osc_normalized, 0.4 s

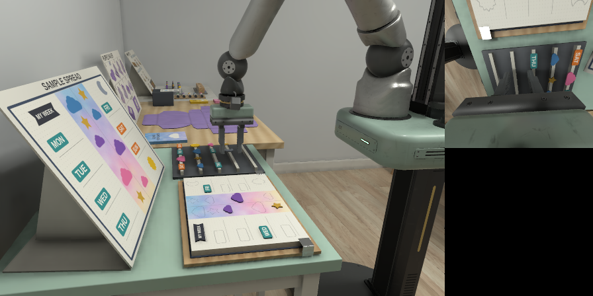R 477 23 62, 0 0 -100, 100 4 0, 37. Base. Camera 602 855 356, -11 -94 -33, -99 12 1

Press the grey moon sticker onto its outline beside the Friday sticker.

[-0.044, -0.492, -0.045, 0.000, 0.000, 0.000, 0.33, 0.000, 0.000, 0.000]
